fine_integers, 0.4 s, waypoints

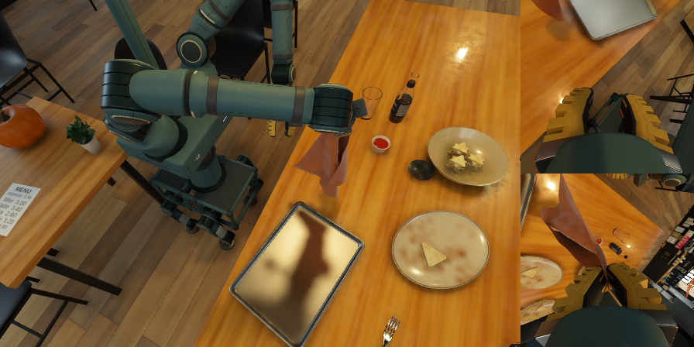R 630 -37 439, 3 64 -77, -54 66 53, 0. L 416 78 169, 19 -61 -77, -78 -57 26, 40. Camera 699 -503 941, -30 44 -85, 90 44 -9
62985,-3686,43928,-7623,26604,9549,24,41561,7777,16877,23251,-10535,6138,3965

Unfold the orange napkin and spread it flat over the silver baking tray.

62998,-3691,43944,-7623,26604,9554,0,41159,7361,14510,26570,-9919,4348,3820
